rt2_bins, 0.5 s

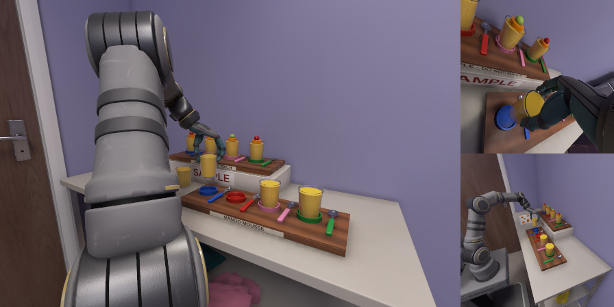R 468 233 132, 0 0 -100, 70 -71 0, 47, tips 12 8 105, 20 67 105, 5 67 105. Base. Camera -40 -154 283, 83 51 -21, 52 -85 0

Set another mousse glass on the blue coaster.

0 128 129 116 128 128 128 153 128 128 128 128 128 128 128 128 128 128 128 128
